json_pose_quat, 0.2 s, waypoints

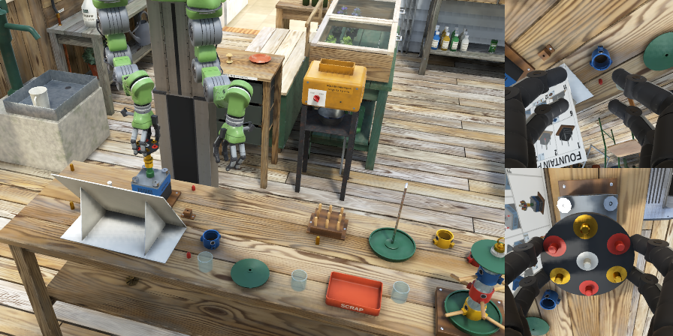R 432 84 266, 1 -2 -100, -100 1 -1, 82, tips 18 -51 147, 18 47 147, -18 46 147, -18 -49 147. L 489 422 296, 17 -12 -98, 58 81 0, 44, tips 18 30 146, 18 -30 147, -18 -29 146, -18 30 147. Base. Camera 1809 887 1270, -78 -22 -58, -28 96 1
{"right": {"position": [0.432, 0.084, 0.266], "rotation": [0.005, 0.703, -0.711, 0.011], "gripper": 0.082, "thumb": [0.018, -0.051, 0.147], "index": [0.018, 0.047, 0.147], "middle": [-0.018, 0.046, 0.147], "ring": [-0.018, -0.049, 0.147]}, "left": {"position": [0.489, 0.422, 0.296], "rotation": [0.098, 0.305, 0.947, -0.032], "gripper": 0.044, "thumb": [0.018, 0.030, 0.146], "index": [0.018, -0.030, 0.147], "middle": [-0.018, -0.029, 0.146], "ring": [-0.018, 0.030, 0.147]}, "base": [0.000, 0.000, 0.000]}

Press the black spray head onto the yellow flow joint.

{"right": {"position": [0.433, 0.084, 0.256], "gripper": 0.067, "thumb": [0.017, -0.044, 0.147], "index": [0.019, 0.034, 0.146], "middle": [-0.017, 0.033, 0.146], "ring": [-0.017, -0.032, 0.146]}, "left": {"position": [0.488, 0.421, 0.296], "index": [0.018, -0.030, 0.146], "ring": [-0.018, 0.029, 0.146]}}
